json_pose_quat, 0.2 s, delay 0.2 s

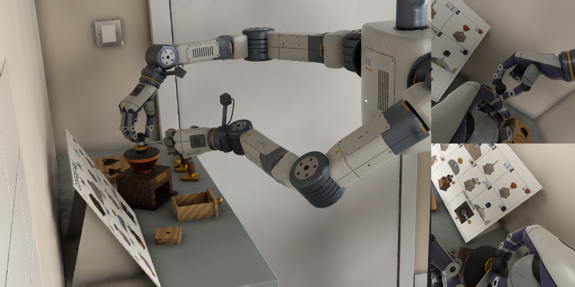R 659 -340 188, 0 0 -100, 88 48 0, 27, tips 15 26 124, 23 67 125, 6 68 126, -10 42 65, -22 40 59. L 567 -336 181, 24 -96 -18, -97 -24 0, 11, tips 15 -34 125, 21 -60 126, 4 -60 125, -12 -61 122, -27 -63 109. Camera 842 1465 747, -20 -93 -31, -97 23 -6
{"right": {"position": [0.659, -0.340, 0.188], "rotation": [0.001, -0.508, -0.861, 0.002], "gripper": 0.027, "thumb": [0.015, 0.026, 0.124], "index": [0.023, 0.067, 0.125], "middle": [0.006, 0.068, 0.126], "ring": [-0.010, 0.042, 0.065], "little": [-0.022, 0.040, 0.059]}, "left": {"position": [0.567, -0.336, 0.181], "rotation": [0.396, 0.604, -0.472, 0.506], "gripper": 0.011, "thumb": [0.015, -0.034, 0.125], "index": [0.021, -0.060, 0.126], "middle": [0.004, -0.060, 0.125], "ring": [-0.012, -0.061, 0.122], "little": [-0.027, -0.063, 0.109]}}

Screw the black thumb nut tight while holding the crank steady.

{"right": {"position": [0.660, -0.340, 0.188], "rotation": [0.001, -0.161, -0.987, 0.002], "index": [0.023, 0.068, 0.125], "ring": [-0.010, 0.040, 0.066]}, "left": {"position": [0.568, -0.336, 0.181], "gripper": 0.012, "index": [0.021, -0.061, 0.126]}}
